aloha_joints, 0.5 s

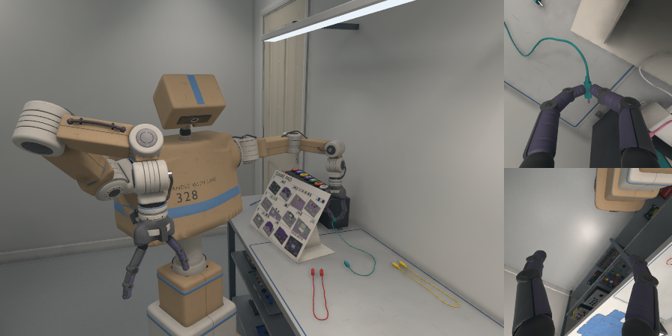R joints 145 42 -131 118 -72 33 68, 337 -318 270, 0 0 -100, 0 100 0, 126, tips 0 -74 146, 0 74 147. L joints 102 95 -103 88 -81 6 93, 260 601 107, 12 -10 -99, -98 -15 -10, 4, tips 0 10 144, 0 -10 145. Torso joints 513. Base. Camera 956 -665 699, -67 70 -25, 73 69 0
[1.777, 1.651, -1.802, 1.540, -1.416, 0.097, 1.616, 0.03, 0.000, 0.010, 0.144, 0.000, -0.010, 0.145, 2.528, 0.727, -2.281, 2.062, -1.248, 0.573, 1.182, 1.00, 0.000, -0.074, 0.146, 0.000, 0.074, 0.147, 0.513, 0.000, 0.000, 0.000]

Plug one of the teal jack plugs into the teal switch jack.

[1.275, 1.780, -1.314, 1.543, -1.481, 0.179, 1.176, 0.00, 0.000, -0.022, 0.122, 0.000, 0.036, 0.107, 2.528, 0.728, -2.281, 2.064, -1.249, 0.572, 1.183, 1.00, 0.000, -0.074, 0.146, 0.000, 0.074, 0.147, 0.513, 0.000, 0.000, 0.000]
